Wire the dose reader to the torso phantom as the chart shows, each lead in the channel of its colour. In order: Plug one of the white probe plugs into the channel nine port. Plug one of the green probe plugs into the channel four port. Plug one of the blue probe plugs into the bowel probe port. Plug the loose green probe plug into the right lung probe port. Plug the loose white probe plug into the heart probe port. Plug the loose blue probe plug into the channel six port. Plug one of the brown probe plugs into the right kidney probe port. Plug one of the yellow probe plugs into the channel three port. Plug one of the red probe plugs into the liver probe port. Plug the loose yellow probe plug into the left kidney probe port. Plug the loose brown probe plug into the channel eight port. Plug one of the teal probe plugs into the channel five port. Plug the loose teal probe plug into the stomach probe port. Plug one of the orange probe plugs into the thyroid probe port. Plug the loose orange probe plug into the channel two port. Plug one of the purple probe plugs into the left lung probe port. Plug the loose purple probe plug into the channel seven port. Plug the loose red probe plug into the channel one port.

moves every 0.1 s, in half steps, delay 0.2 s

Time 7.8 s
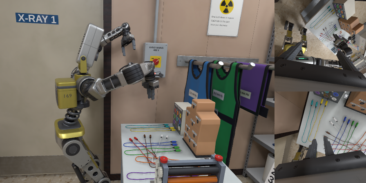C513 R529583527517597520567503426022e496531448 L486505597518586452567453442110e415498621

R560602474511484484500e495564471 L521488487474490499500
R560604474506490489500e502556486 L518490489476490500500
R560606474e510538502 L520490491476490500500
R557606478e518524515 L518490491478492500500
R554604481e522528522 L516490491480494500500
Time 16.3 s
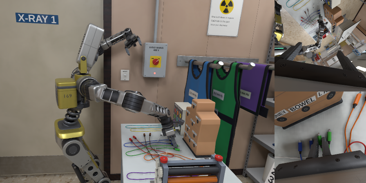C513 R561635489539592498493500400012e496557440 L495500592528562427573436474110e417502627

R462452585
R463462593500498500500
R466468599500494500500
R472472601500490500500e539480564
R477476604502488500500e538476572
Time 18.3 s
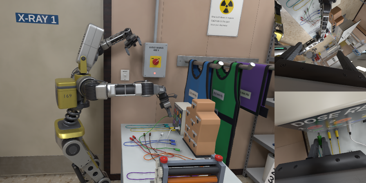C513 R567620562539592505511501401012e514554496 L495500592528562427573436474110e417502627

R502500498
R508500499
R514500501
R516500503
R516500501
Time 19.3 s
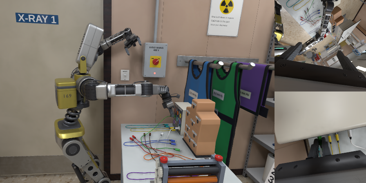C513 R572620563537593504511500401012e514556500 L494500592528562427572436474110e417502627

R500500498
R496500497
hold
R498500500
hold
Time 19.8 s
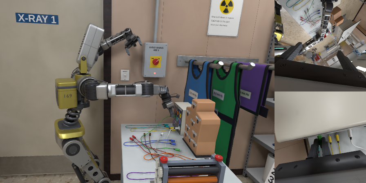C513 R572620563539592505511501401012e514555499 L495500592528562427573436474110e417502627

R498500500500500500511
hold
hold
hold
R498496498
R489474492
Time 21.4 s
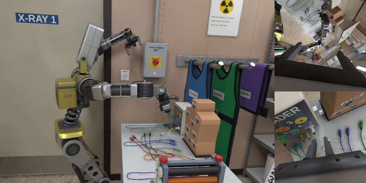C513 R561616523538592494483500402023e509551461 L495500592528562427573436474110e417503627

R493554403
R496554430
R502550458e490508486
R503530482e498500498
Re502502502
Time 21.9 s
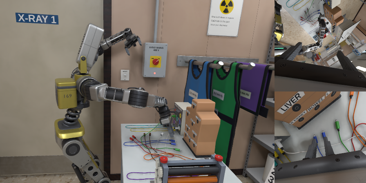C513 R560630498537592489470500405023e502556447 L495500592528562427573436474110e417503626

hold
hold
R502516498500496500500
R505530497500492500500
R505532497
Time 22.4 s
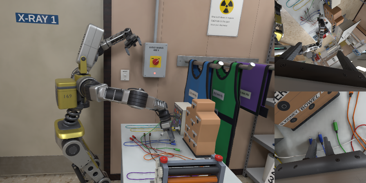C513 R560633497537592489470500405023e502556447 L495500592528562427573436474110e418503626

R502526500500496500500
R500518502
R500508500500500500478
hold
hold
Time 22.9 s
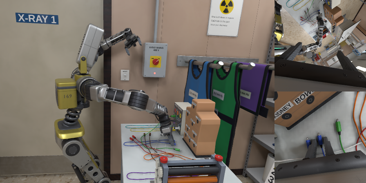C513 R561640496538592490474500403012e503558449 L495500592528562427573436474110e418503626

hold
R500496500500498500500
R505478493500490500500
R515460484500480502500
R534456472500464502500
R552462463500454500500
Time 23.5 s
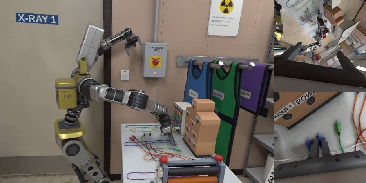C513 R562637495538592492479500402011e501557446 L495500592528562427573436474110e418503626

R558476470500462498500
R553488485500476498500
R533496498498488498500
hold
hold
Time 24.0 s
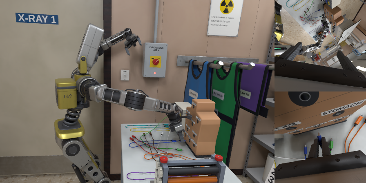C513 R575630489539592504509500400011e500556444 L495500592528562427573436474110e418503626

hold
hold
hold
R504500501500498500500
R510500500
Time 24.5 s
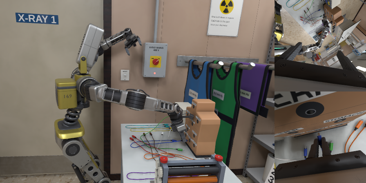C513 R575630489539592504510500400011e500557444 L495500592528562427573436474110e418503626

R514500501
R516500503
R522498502
R528498503
R528498503
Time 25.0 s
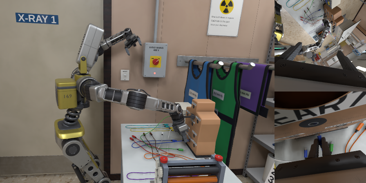C513 R578630489539592504511500401011e502557447 L494500592528562427572436474110e418503626

R526498503
R510500500
R496500499
R492500499
hold
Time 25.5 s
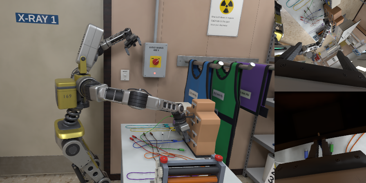C513 R579630489538592504511500401011e502557447 L495500592528562427573436474110e418503626

hold
R494500501500500502511
hold
hold
hold
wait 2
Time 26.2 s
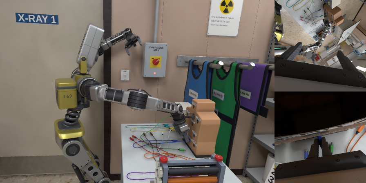C513 R579630489540592504511500401011e502557447 L495500592528562427573437474110e418503626

R498494498
R497476495
R488458490
R465456471501506506500e470482464
R444472451500510510500
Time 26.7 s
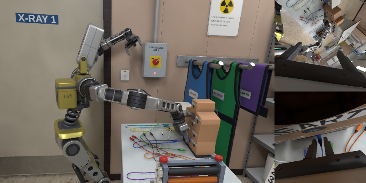C513 R578626489539592504511500401022e500556444 L495500592528562427573436474110e418503626

R440516452501508508500
R451556467501506506500
R481560491
R509542508
R512522510
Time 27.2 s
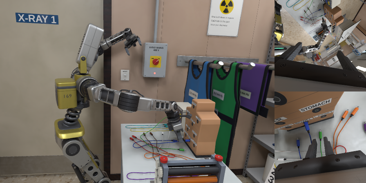C513 R565629479534594502504501400022e492557436 L495500592528562427573436474110e417503627

hold
hold
hold
R506514499498496498500
R511530498498492498500
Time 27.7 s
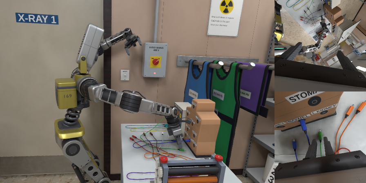C513 R567633480533594502504501400022e494557438 L495500592528562427573436474110e417503627

R508534499
R504528501500498500500
R500516500
R500506500
R500502498
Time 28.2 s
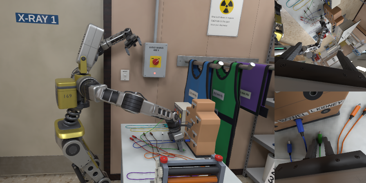C513 R569640480534594503508500400022e496559440 L495500592528562427573436474110e417503627

hold
hold
R500500500500500500478
hold
hold
hold
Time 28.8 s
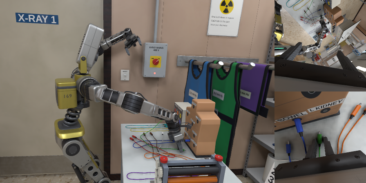C513 R569640480534594503508500400012e496559440 L495500592528562427573436474110e417503627

R496498501
R474492499
R451480499
R444452508
R448424519
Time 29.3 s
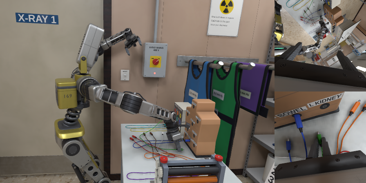C513 R563638480534594503508500400012e493558436 L495500592528562427573436474110e418503627

R466408530494498499500
R485404538488498500500
R500404545484498499500e531472530
R510404548480498498500e543458544
R519408550480498498500
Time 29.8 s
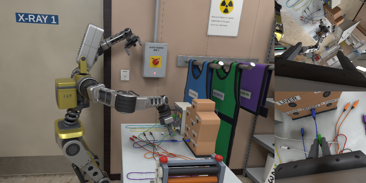C513 R555614488536593496509492401012e491555434 L495500592528562427573437474110e417503627

R529412552482500499500
R543424557488500500500
R555440557
R558478541
R549512519
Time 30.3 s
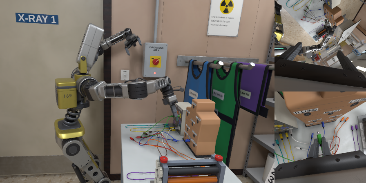C513 R565592503536592484510479403012e504543453 L495500592528562427573436474110e417502627

R530518505
R510508500
R502500500
hold
hold
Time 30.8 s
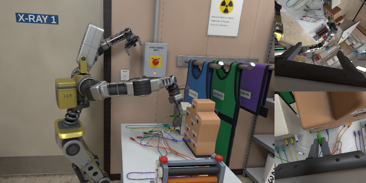C513 R572594506537592484510479403012e506544458 L495500592528562427573436474110e417502627

hold
hold
hold
R506500501501500496500
R512502500501498494500
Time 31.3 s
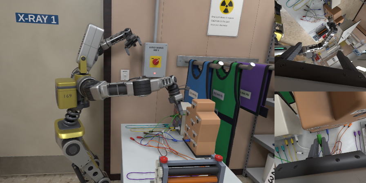C513 R572594506537592484510479403012e507544458 L495500592528562427573436474110e417502627

R516502501499498496500
R518500501500500498500
R522498504
R526498503500500498500
R528498503
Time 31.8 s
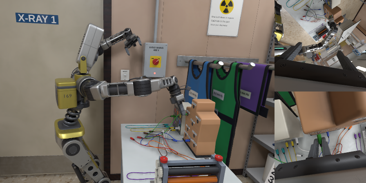C513 R575594506538591485510479403012e507544460 L494500592528562427572436474110e417502627

hold
R508500501
R496500499
R494500499
hold
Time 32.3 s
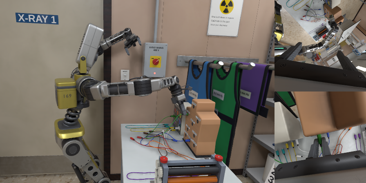C513 R577595506540590484510479403012e507544460 L495500592528562427573436474110e417502627

hold
hold
R494500501500500502511
hold
R496498499
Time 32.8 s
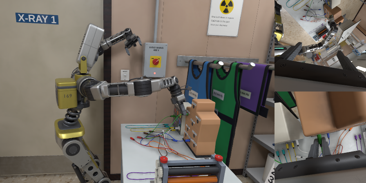C513 R576595506540590485510479403023e507544459 L495500592528562427573436474110e417502627

hold
R498496502
R486476508502496500500
R472462519502490502500
R452490542505476507500
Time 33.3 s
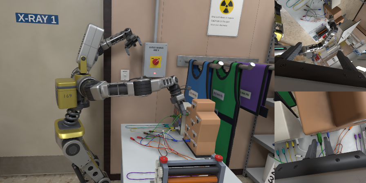C513 R575592507540591486511480403023e507543459 L495500592528562427573436474110e417502627

R437532566508462510500e496506489
R438568570512452510500e497518485
R447584568514446511500
R454596563515444509500
R459600560515446505500
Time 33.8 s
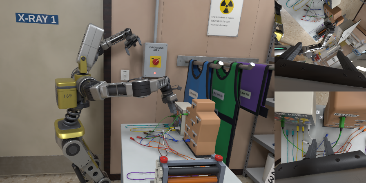C513 R561600521535594504542488410023e506544456 L495500592528562427573436474110e417503627

R464600554516454501500
R469598549514462499500
R479584535508476499500
R490564521
R498534510
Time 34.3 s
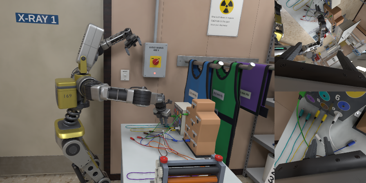C513 R551626535525592529576500435023e507556456 L495500592528562427573436474110e417502627

R500510502
R500500500
hold
R500502500500500500505
R502516502e504498509
R501530504500502500500
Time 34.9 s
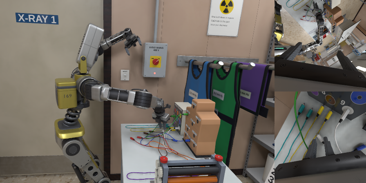C513 R550633537525592530577500436026e508559459 L495500592528562427573436474110e417502627

R501530504
R500526502
R500516502
R500508500500500500473
hold
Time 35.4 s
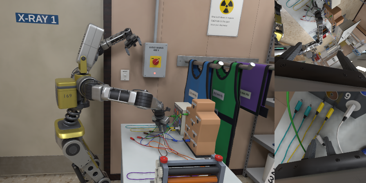C513 R550640538525592530577500436028e509561461 L495500592528562427573436474110e417502627

hold
hold
R500496498
R497472493500502500500
R492442486500504500500
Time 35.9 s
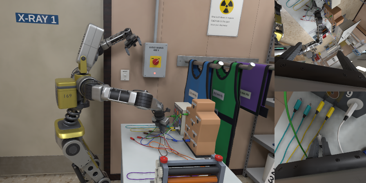C513 R550640538525592530577500436012e509561461 L495500592528562427573436474110e417502627

R487418469500514502500
R484408452500524502500
R483410436498530502500
R485416424497534504500
R491426415497536504500
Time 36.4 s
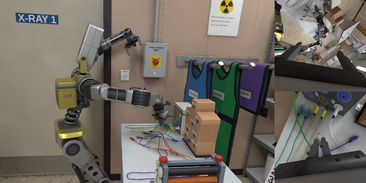C513 R548624532528592527570500428012e505555452 L495500592528562427573436474110e417502627

R499434406498538502500
R508444400500540500500
R521454396500540500500
R543468400500538498500
R563482410498536498500
